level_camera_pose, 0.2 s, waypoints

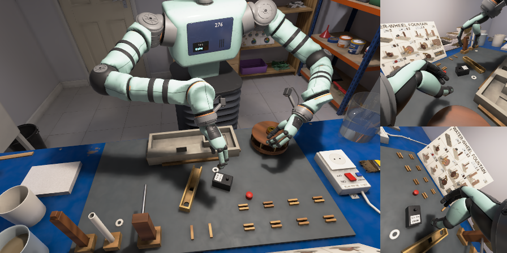R 48 487 407, 0 100 1, 36 1 -93, 43, tips 13 11 104, 17 67 105, 4 66 105. L 237 517 503, -66 74 13, 25 5 97, 16, tips 13 -25 105, 18 -54 106, 3 -54 105. Base. Camera 650, -5 66 75, 100 7 0
R512622352500600501536501407043t500500500i500500500m500500500 L559629376434574513525505597016t500500500i500500500m500500500 B500500500

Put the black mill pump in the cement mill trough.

R512621352500600500536500407043i500500499 L559629376434574513525506597016t500500499i500500499m499499501 B513481446
